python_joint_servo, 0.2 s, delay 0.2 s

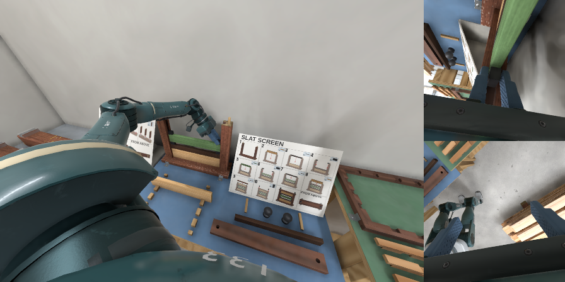R joints -2 119 26 91 -58 110 -166, 349 -444 544, 0 0 -100, 0 -100 0, 110. L joints 78 66 -92 65 -50 65 -80, 534 409 212, 25 -56 -79, 91 40 0, 20. Torso joints 446. Base. Head 42 38. Camera 94 57 647, 59 53 -61, 67 -75 0
right.servo_j([-0.043, 2.081, 0.462, 1.586, -1.018, 1.921, -2.893])
right.gripper.move(0.110)
left.servo_j([1.355, 1.148, -1.608, 1.140, -0.880, 1.127, -1.400])
left.gripper.move(0.020)
torso.move(0.446)
base.move(0.000, 0.000, 0.000)
head.move(0.728, 0.660)

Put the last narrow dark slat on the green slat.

left.servo_j([1.354, 1.147, -1.607, 1.138, -0.878, 1.130, -1.401])
left.gripper.move(0.034)
head.move(0.726, 0.660)
